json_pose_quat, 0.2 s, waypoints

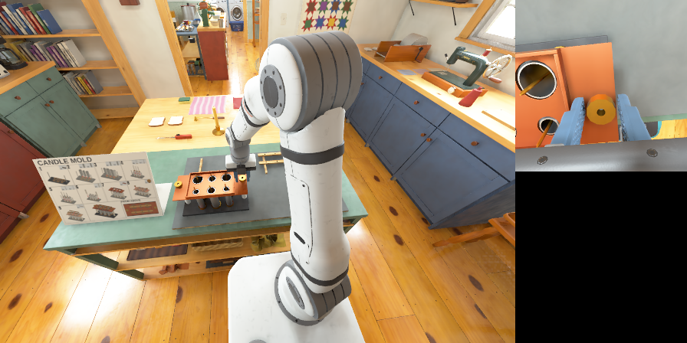R 464 148 165, 0 1 -100, -3 -100 -1, 36. Base. Head -7 49. Camera 1 141 739, 65 -8 -75, -12 -99 0
{"arm": {"position": [0.464, 0.148, 0.165], "rotation": [0.003, -1.000, 0.015, -0.002], "gripper": 0.036}, "base": [0.000, 0.000, 0.000], "head": [-0.122, 0.855]}

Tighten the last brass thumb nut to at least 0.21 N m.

{"arm": {"rotation": [-0.001, -0.967, -0.253, -0.001]}, "head": [-0.120, 0.855]}
